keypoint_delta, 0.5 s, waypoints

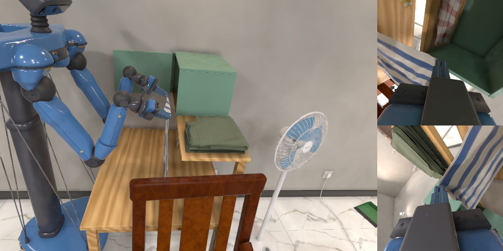R -51 488 983, 81 44 39, -58 70 42, 2. L -82 487 1256, 88 47 3, 45 -87 17, 2. Base. Camera 932, 5 47 88, 99 -10 0

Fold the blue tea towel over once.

R489521496492510506496503502 L489513495491517508493509512 B500500500
